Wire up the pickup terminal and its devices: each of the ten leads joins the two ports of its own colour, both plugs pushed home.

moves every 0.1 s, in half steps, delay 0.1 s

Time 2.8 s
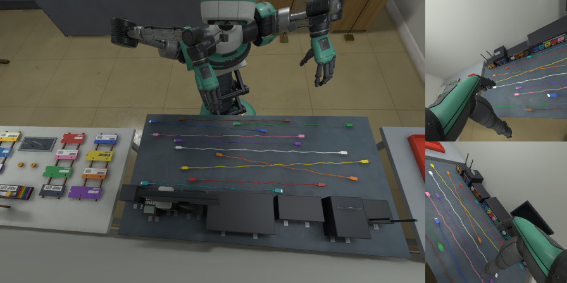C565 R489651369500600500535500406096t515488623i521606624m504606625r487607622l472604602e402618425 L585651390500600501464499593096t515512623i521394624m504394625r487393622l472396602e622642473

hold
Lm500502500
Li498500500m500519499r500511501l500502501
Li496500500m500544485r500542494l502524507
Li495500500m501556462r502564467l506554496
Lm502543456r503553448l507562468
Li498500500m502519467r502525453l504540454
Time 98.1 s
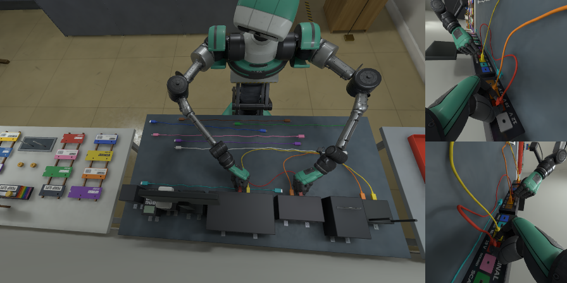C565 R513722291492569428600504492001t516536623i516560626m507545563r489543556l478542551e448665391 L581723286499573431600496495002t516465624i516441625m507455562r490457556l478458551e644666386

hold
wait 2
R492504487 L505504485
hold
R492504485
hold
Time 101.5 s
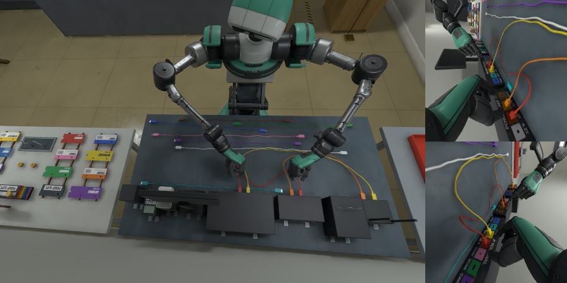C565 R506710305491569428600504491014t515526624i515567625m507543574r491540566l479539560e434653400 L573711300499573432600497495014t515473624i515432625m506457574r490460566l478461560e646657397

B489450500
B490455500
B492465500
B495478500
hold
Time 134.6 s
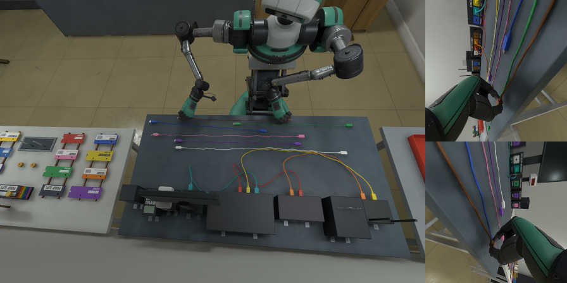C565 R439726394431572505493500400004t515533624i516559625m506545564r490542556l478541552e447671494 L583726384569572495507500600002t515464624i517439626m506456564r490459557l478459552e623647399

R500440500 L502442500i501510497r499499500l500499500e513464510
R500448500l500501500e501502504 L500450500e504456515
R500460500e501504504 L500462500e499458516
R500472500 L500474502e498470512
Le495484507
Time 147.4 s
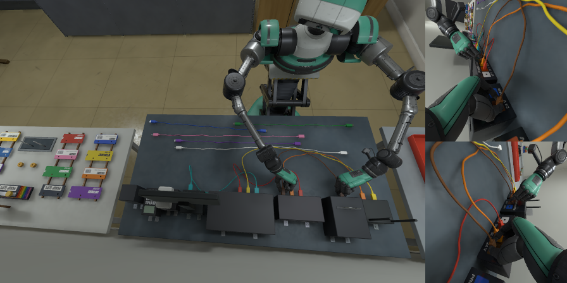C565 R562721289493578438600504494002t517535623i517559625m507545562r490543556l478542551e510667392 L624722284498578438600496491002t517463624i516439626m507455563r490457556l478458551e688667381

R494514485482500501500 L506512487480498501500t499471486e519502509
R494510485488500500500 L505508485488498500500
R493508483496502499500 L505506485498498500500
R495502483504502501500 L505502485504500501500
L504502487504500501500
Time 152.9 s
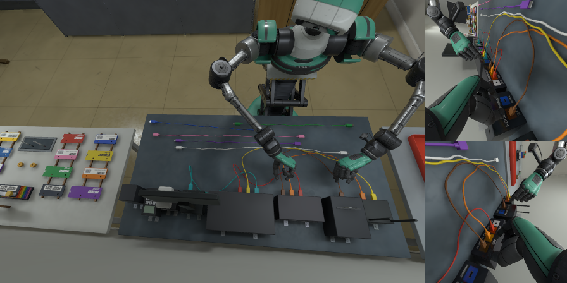C565 R557709300492573432600506494014t515526625i515568625m507543574r490540566l479539560e492657402 L620711296497573432600496492015t515474624i515433626m506457574r490459566l479461559e695656389

B499441499
B499438499
B498437499
B498439499
B499444499
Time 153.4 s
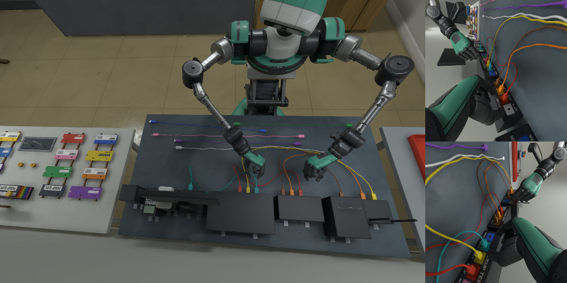C565 R526710303492573432600505494014t515526625i515568625m507543574r490540566l479539560e462657405 L588710299498573432600496492015t515474624i515433626m506457574r490459566l479461559e665656392

B499452499
B499461499
B499472500
B500485500
hold
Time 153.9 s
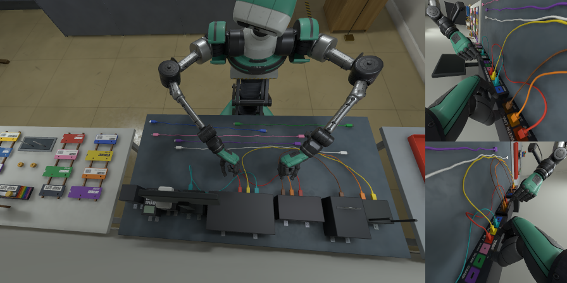C565 R502710305492573432600505493014t515526625i515568625m507543574r490540566l479539560e439657407 L564710301498573432600495492015t515474624i515433626m506457574r490459566l479461559e641656393

hold
hold
hold
hold
R493500505500504500500 L505498505500496500500
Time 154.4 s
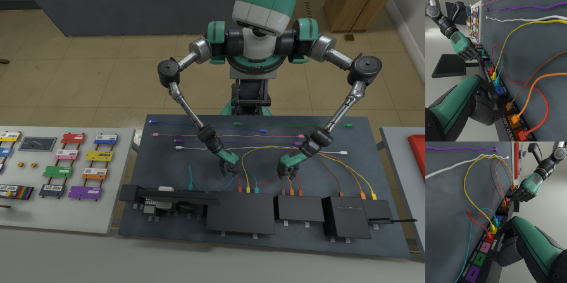C565 R502709305492573432600505493014t515526625i515568625m507543574r490540566l479539560e438657407 L564710301497573432600496492015t515474624i515433626m506457574r490459566l479461559e640656393

R488498510500510500500 L517500509500490500500
R477498518500518500500 L532500513500482500500
R466498525498526500500 L541498521500474500500
R454500533498532500500 L552498527498468500500e529462533
R451498539498536500500 L560500532498464500500e540488541
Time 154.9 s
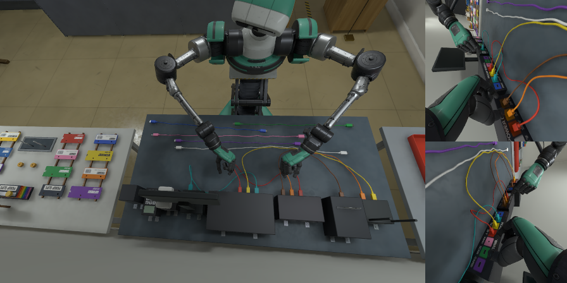C565 R496710308484572433598505481014t515526625i515568625m507543574r490540566l479539560e435653411 L570711303506573432600496504015t515474624i515433626m506457574r490459566l479461559e643651397

R447500538500540500500 L566502533500460502500e544518540
R448498536500542500500 L566498529500458502500
R446500536498542498500 L567500527500458502500
R446498536498540498500 L565496527498458500500
R446500536498540500500 L566498529498460500500
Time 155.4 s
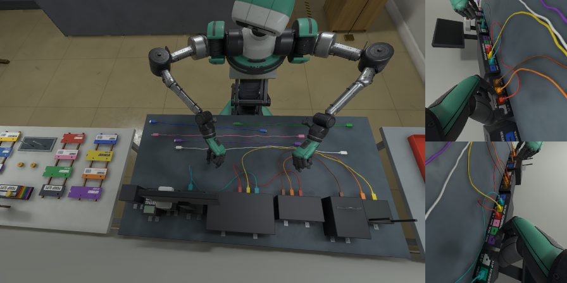C565 R482710318463572441586504450014t515526625i515568625m507543574r490540566l479539560e427652420 L587711311528572437593497537015t515474624i515433626m506457574r490459566l479461559e654653407

R446500536498540500500 L566500529498460500500
R446502536498540500500 L567504527500460500500
R446504536500540500500e489502520 L567504527500460500500
R446508536500542500500 L567508527500460500500e516506525
R446510536500542500500 L566510529500458500500e515504523
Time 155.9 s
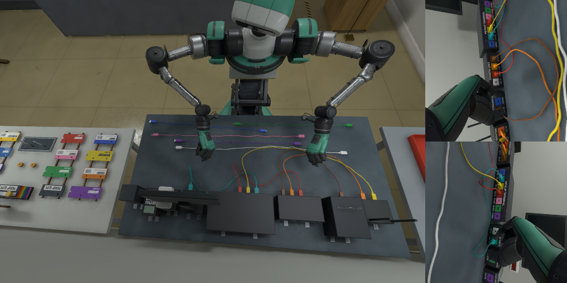C565 R467710328445572457564502423014t515526625i515568625m507543574r490540566l479539560e422655428 L605711319548572449574498567015t515474624i515433626m506457574r490459566l479461559e660657415

R446510536500540500500 L567510527500458500500e509504518
R444512535500540500500 L567512527500460500500
R444510533498540500500 L567510527498460500500
R444516535500540500500 L566514529500460500500
R444510533500540500500 L567512527500460500500
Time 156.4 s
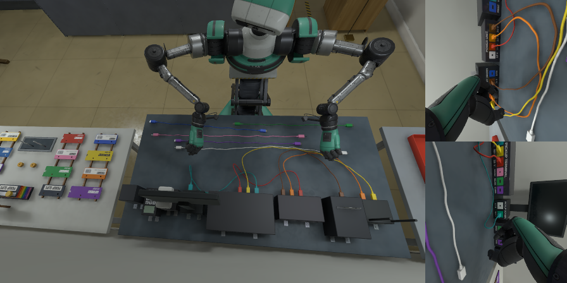C565 R453713339434572478532501405014t515526625i515568625m507543574r490540566l479539560e420656432 L623714327563572469546499589015t515474624i515433626m506457574r490459566l479461559e663659421

R444510533500540500500 L567512525500460500500
R450510530500536502500 L561510522498464500500
R457508527500530502500 L553508521500470500500
R468506519500522500500 L538506516500478500500
R478504513500514500500 L523504510500486500500
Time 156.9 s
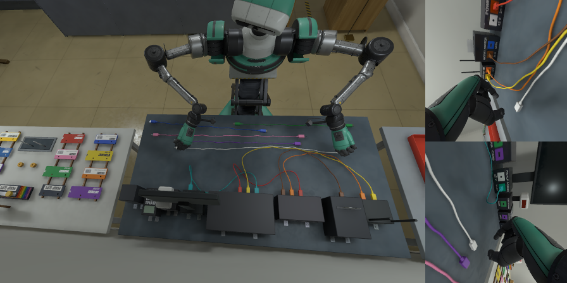C565 R439716347430572500500500400014t515526625i515568625m507543574r490540566l479539560e419658434 L639717334569572490514500599015t515474624i515433626m506457574r490459566l479461559e665661424

R489502506500508500500 L512502504
L504500501500498500500
hold
hold
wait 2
R504500499 L502500500
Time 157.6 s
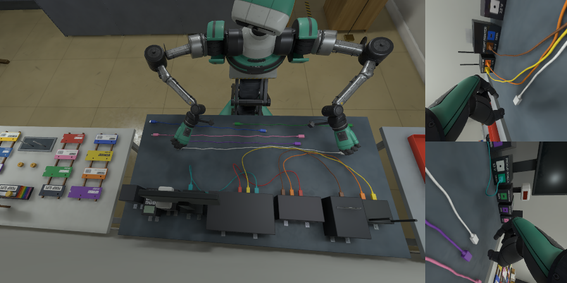C565 R436716349431572505493500400014t515526625i515568625m507543574r490540566l479539560e419659435 L642717335569572495508500600015t515474624i515433626m506457574r490459566l479461559e665661425

L504500499
R504500499
L500498500
R500498500
hold
R500504500 L500504500
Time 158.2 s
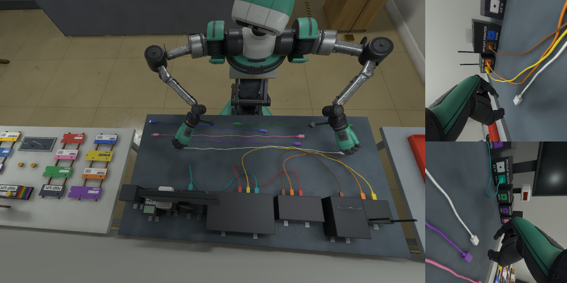C565 R437716349431572505493500400014t515526625i515568625m507543574r490540566l479539560e419659434 L643717335569572495508500600015t515474624i515433626m506457574r490459566l479461559e665662425

R502512500 L500510502
R502522500 L500522502
R504532499 L498532502
R504542499 L498540502
R504546499 L497544504e496502489
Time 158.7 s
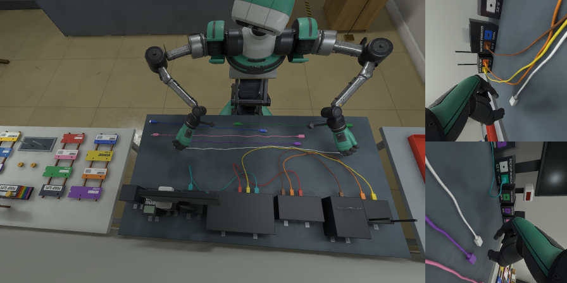C565 R437721349431572505493500400014t515526625i515568625m507543574r490540566l479539560e420660433 L642721335569572495508500600015t515474624i515433626m506457574r490459566l479461559e665662424

R502540500 L497538504e496500489
R502532500e504502488 L498530502e495500491
R502520500 L500520500
R502512500 L502514500
hold
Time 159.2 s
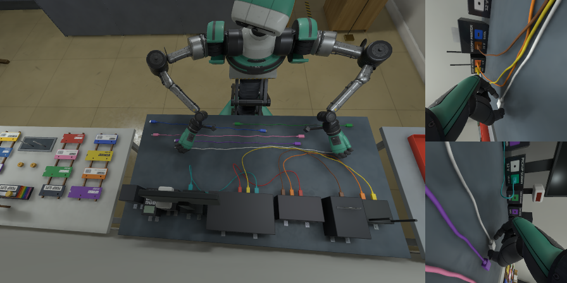C565 R438730349431572505493500400014t515526625i515568625m507543574r490540566l479539560e421661430 L642730336569572495508500600015t515474624i515433626m506457574r490459566l479461559e664663422

R498502500
Rt500502500i500498500 L498500500t500499500i500502500
Rt501506500i501495500 Lt500495500i500506500
hold
Rt501505500i501494500 Lt500495500i500507500
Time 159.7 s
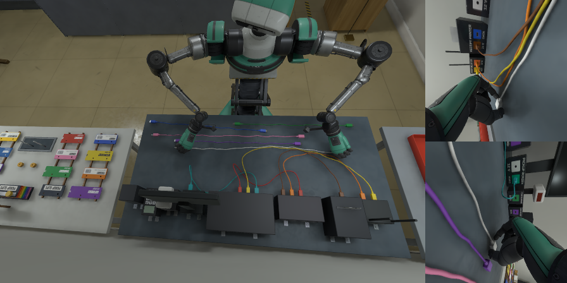C565 R438731349431572505493500400010t515529625i515566626m507543574r490540566l479539560e421662429 L642731336569572495508500600011t515472624i515435626m506457574r490459566l479461559e664663421

R500502502t500505500i500493500 Lt501496500i501507500
Rt500505500 Lt500496500i501507500
Rt500505500i501492500 Lt500499500
Rt500504499i501493498 Lt501493498i502509497m500500499r500500499l500500499
Rt501510496i502486495m500500498r500500497l500500498 Lt502486495i503515494m501500497r500500497l500500497
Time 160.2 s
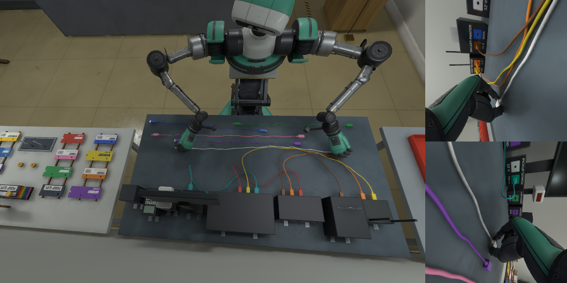C565 R438730349430572505493500400004t515534625i515561627m507543574r490540566l479539560e421662429 L642731335569572494508500600006t515469625i515441627m506457574r490459566l479461559e664663421

Rt502517493i503481492m500500497l501500497 Lt502482493i503518492
Rt502518493r500500497 Lt502483494m500500497r500500497
Rt502518494i503481493m500500497r500500497l501501497 Lm500500497r500500497l501499498
Rm500500497r500500497 Lt502485496i503516495m500500497l501499498
Rm500500497l500500498 Lt501490498i502511497m500500497r500500497l501499498
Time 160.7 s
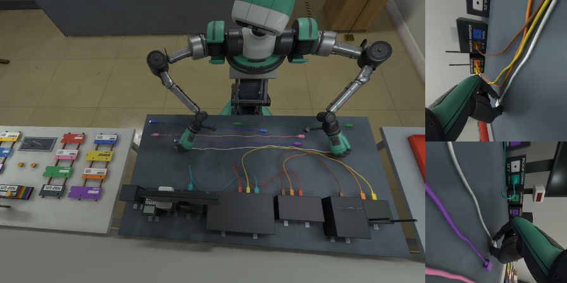C565 R438731349430572505493500400002t515535624i515560626m507544570r490540562l479540556e421662429 L642731336569572494508500600004t515467624i516442626m506456570r490459562l479460556e664663421

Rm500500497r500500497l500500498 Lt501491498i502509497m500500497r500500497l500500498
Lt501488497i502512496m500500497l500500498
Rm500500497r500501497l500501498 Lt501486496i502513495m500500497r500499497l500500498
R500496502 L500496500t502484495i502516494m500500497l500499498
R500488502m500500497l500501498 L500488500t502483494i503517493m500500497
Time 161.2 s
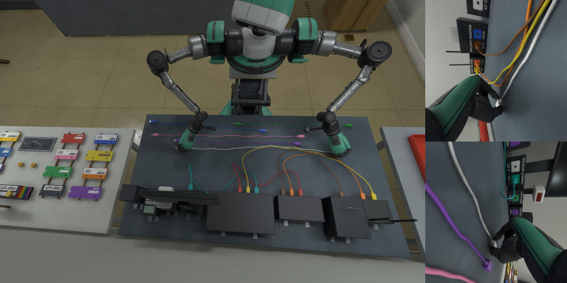C565 R438731349430572505493500400002t515535624i515560626m507544566r490541558l479540553e421662429 L642731336569572494508500600004t515468624i516442626m507456566r490459558l479460553e664663421

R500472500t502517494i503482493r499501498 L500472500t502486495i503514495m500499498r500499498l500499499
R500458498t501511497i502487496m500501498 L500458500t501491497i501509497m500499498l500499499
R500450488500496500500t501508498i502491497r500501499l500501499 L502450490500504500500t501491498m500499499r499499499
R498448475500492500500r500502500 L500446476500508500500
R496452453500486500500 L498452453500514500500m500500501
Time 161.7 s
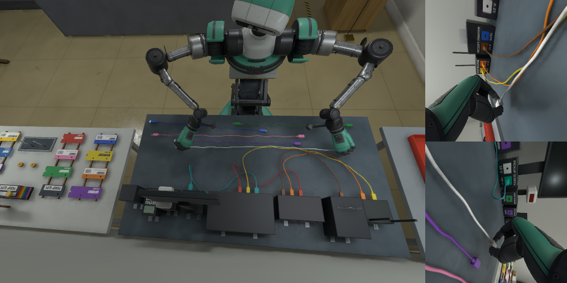C565 R438722347430572504495500400004t515533625i516560626m507545563r490542556l478542551e420660431 L642722334569572493510500600005t515468624i516442626m507455563r490458556l478458551e665662424

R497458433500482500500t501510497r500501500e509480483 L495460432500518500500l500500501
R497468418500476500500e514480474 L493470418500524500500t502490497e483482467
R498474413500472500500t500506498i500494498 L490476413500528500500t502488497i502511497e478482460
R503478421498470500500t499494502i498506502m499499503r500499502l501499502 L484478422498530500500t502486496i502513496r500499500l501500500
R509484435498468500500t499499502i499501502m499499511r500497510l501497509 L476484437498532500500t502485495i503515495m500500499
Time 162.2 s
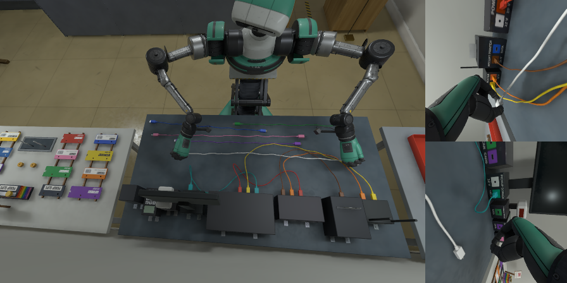C565 R437713328431572491514501401000t515541623i517552624m507545563r490543556l478542551e423656427 L640714315567572481528499596005t515467625i516441626m507455563r489458556l478458552e662658417

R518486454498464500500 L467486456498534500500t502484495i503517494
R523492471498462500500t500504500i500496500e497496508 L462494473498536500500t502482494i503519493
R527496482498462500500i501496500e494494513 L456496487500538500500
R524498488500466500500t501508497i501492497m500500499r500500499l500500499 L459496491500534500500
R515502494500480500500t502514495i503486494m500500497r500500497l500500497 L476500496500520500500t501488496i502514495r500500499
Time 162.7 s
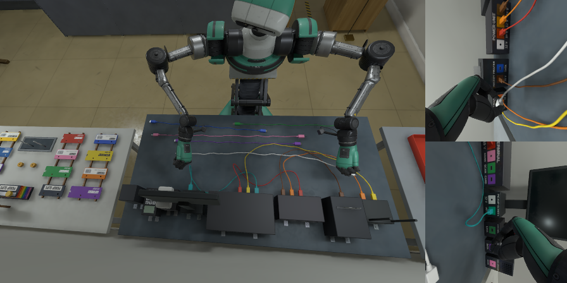C565 R443710317437572469544500410000t515540624i516553626m506544574r490540566l479539560e423655426 L630711305558572461556499583004t515467624i516442626m507455563r490457556l478458551e659657414

R505500497t502514495i503486494l501500497 Lt501492498i501509497
Rt501505499i501496499m500500497r500500497l501501497 L500500500
Rt500503499i499497499m500500497r500500497l501501497 Lm500500501r500500501
Rt500502499i499497499r500500498l500500498
R499500506500504500500t500498500i499501500m501500500r500500499l501500500
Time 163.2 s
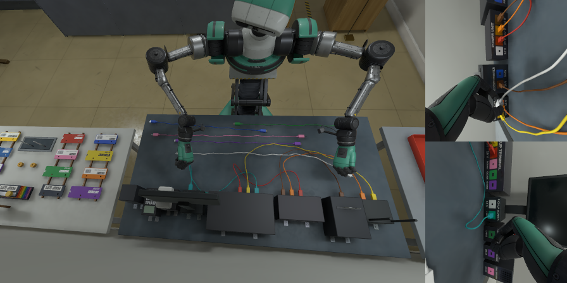C565 R444710317439572466549500413000t515541624i517553626m506544569r490540562l479540555e423655427 L628711305555572458561500579005t515468625i516442626m507455563r490457556l478458551e660657414

R498500514500510500500t500490500i499510500m500500503r500500502l500500502
R496500526500518500500t500485500i498515500m500500505r500500504l500500503
R492502535500524500500m500500505r500501503l500500503
R491506545500532500500m500500502r500500502l500500502
R490508551500536500500i499503500m500500501r500500502l500500502
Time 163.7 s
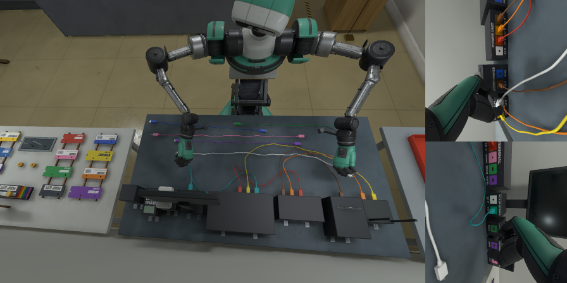C565 R443711323435572474536500407012t515527624i516566626m506544574r490540564l479540558e422656428 L628711305555572458561500579005t515468625i516442626m507455563r490457557l478458551e660657414

R489512555500538500500
R489514553500538500500
R488518549502536500500
R491518541502530500500e503496494
R493514529502522500500
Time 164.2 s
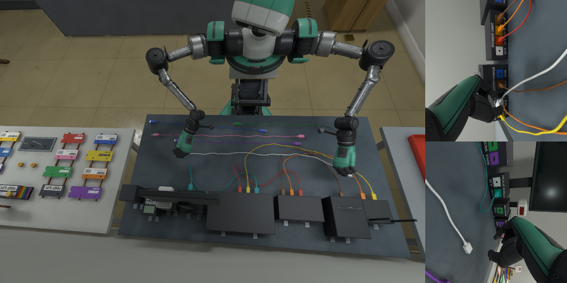C565 R439715337431572496505499400015t515526624i515568626m506544574r490540566l479540560e422658428 L628711305555572458561500579005t515468625i516442626m507455563r490457557l478458551e660657414

R497506518500514500500
R498504510
R499500504
hold
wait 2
R500500500
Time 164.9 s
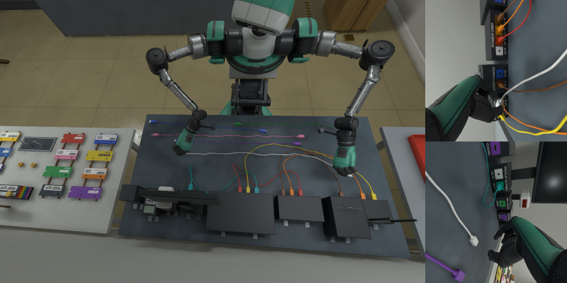C565 R439716340431572502496500400015t515526624i515568626m506544574r490540566l479540560e422657428 L628711305555572458561500579005t515468625i516442626m507455563r490457557l478458551e660657414

hold
R498500502
R498500502
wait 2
R502506500500502500500
R502514500
R502528502
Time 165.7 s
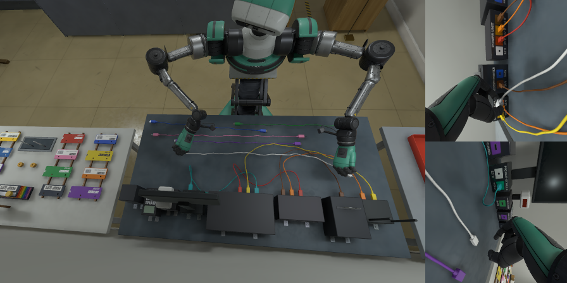C565 R439717340431572503496500400015t515526624i515568626m506544574r490540566l479540560e422657428 L628711305555572458561500579005t515468625i516442626m507455563r490457557l478458551e660656414

R502538502
R502544502500502500500
R502544500
R502536500
R500528502
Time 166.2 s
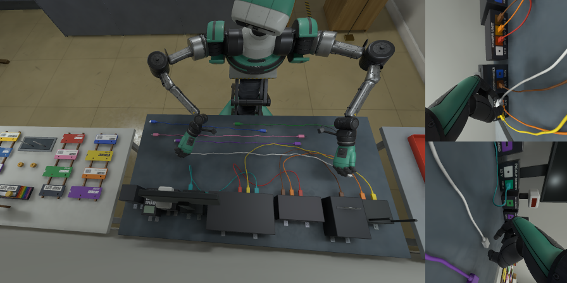C565 R439726341431572504495500400015t515526624i515568626m506544574r490540566l479540560e423660425 L628711305555572458561500579005t515468625i516442626m507455563r490457557l478458551e660657414

R500518502
R500512500
hold
Rt500501500
Rt500502500i500497500
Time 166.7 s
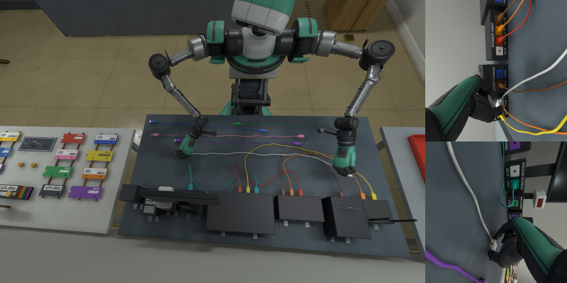C565 R439731341431572504495500400014t514526624i515567625m506544574r490540566l479540560e424662424 L628711305555572458561500579005t515468625i516442626m507455563r490457557l478458551e660656414

R500502502t501504500i501495500
Ri501494500
Rt501504501i501493500
Rt500503500i501493499
Rt500504500i501492499
Rt500505500i501492500
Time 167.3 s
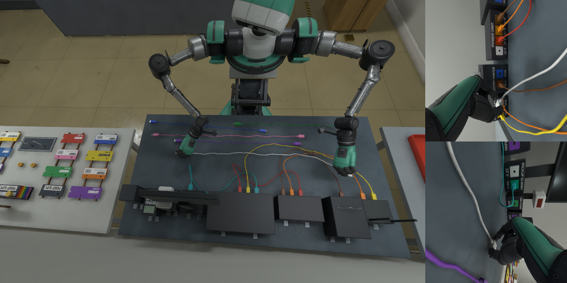C565 R439731341430572503495499400007t515530624i515562626m506544574r490540566l479540560e424662424 L628711305555572458561500579005t515468625i516442626m507455563r490457557l478458551e660656414

hold
Rt501503499i501495498
Rt501510496i502489495m500500498r500500498l500500498
Rt502516494i503483492m500500497r500500497
Rt502517494i503482493l501500497
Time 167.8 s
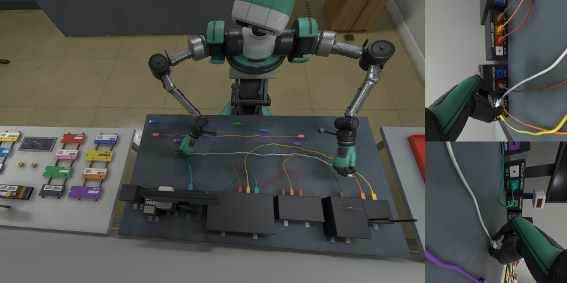C565 R439731341430572503495499400004t515533624i516559626m506544573r490540565l479540559e424662424 L628711305555572458561500579005t515468625i516442626m507455563r490457557l478458551e660657414

Ri503482493m500500497r500500497
Rm500500497r500500497l501500498
Rm500500497l500500498 Lt501490497i501508497
Rm500500497r500500497l500500498
hold
Rm500500497r499500497l500500498
hold
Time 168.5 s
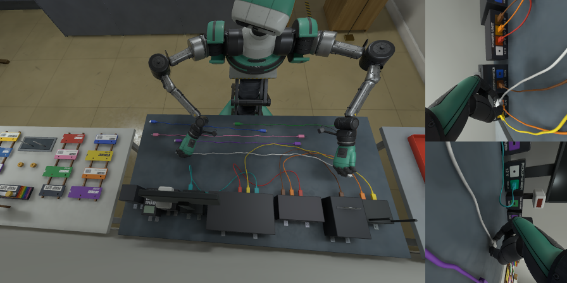C565 R439731341430572503495499400003t515533624i516559626m507544567r491540559l479540554e424662424 L628711305555572458561500579005t515467624i516441626m507455564r490457557l478458551e660657414

Rm500500497r500501498l500501498
L498498500
Rm500500497r500501499
Rm500501498r499501499l500501499
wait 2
R500496502r500502499
R500486502e497488504
R500468500t501513496i503485494
